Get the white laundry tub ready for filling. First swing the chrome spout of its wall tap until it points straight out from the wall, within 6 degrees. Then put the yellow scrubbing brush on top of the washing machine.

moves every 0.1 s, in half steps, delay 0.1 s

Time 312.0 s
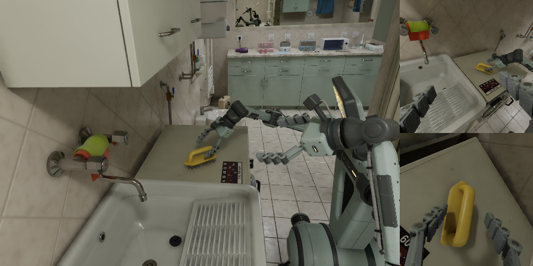C526 R500645511436576508461459582080e588637563 L541578399437540566557466575116e585628317

R563424492
R561426493
R546440493
R532460496e508470504
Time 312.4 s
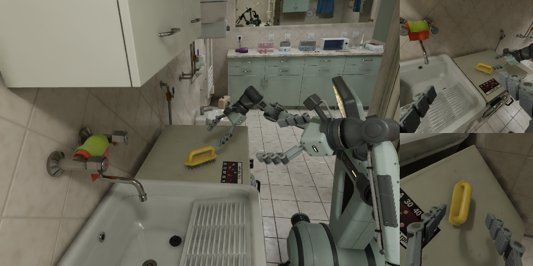C526 R513629509435576508461459582080e590629565 L541578399437540566557466575116e585628317

R516482497e508476504
R506494498
hold
hold
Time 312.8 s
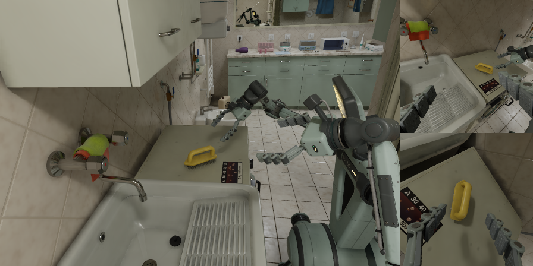C526 R516625509436576508461459582080e591625565 L541578399437540566557466575116e585628316

hold
hold
hold
hold
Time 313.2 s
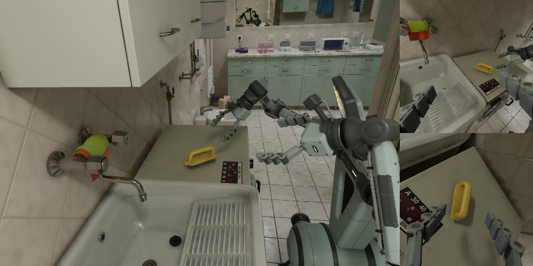C526 R516625509436576508461459582080e591625565 L541578399437540566557466575116e586628316

hold
hold
hold
hold
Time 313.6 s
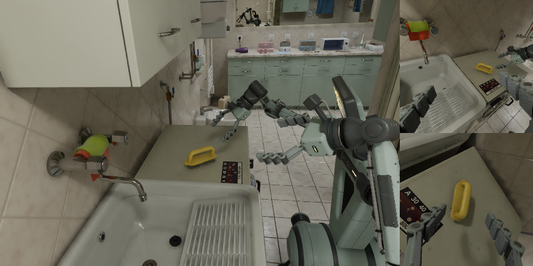C526 R516625509436576508461459582080e591625565 L541578399437540566557466575116e585628317

hold
hold
hold
hold
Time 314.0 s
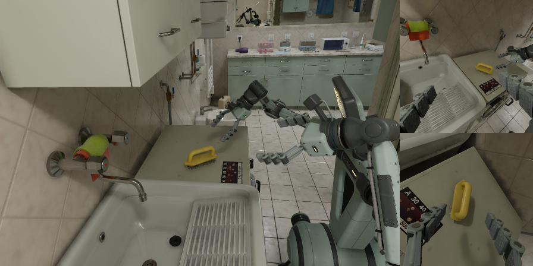C526 R516625509436576508461459582080e591625565 L541578399437540566557466575116e585628317

hold
hold
hold
hold
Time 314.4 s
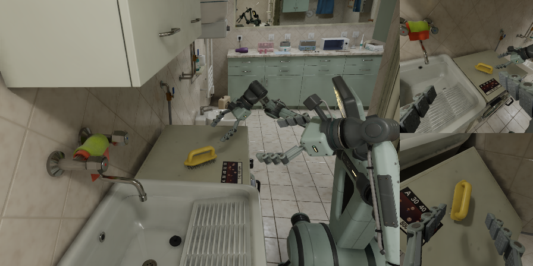C526 R516625509436576508461459582080e591625565 L541578399437540566557466575116e585628317

done
